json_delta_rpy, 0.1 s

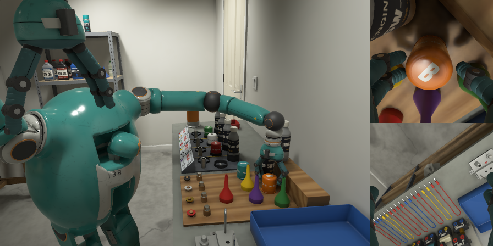R 388 -327 493, 0 0 -100, 0 100 0, 126, tips 0 -75 146, 12 74 147, -12 74 147. L 558 361 68, -1 1 -100, 95 -31 -1, 60, tips 0 39 145, 12 -38 147, -12 -38 147. Base. Camera 724 -546 572, -49 82 -29, 86 50 -4

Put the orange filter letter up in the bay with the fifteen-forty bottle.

{"left": {"grip": 0.46, "thumb": {"thumb_x": 0.0, "thumb_y": -2.1, "thumb_z": 0.0}, "index": {"index_x": 0.0, "index_y": 2.6, "index_z": 0.0}, "middle": {"middle_x": 0.0, "middle_y": 2.2, "middle_z": 0.0}}}
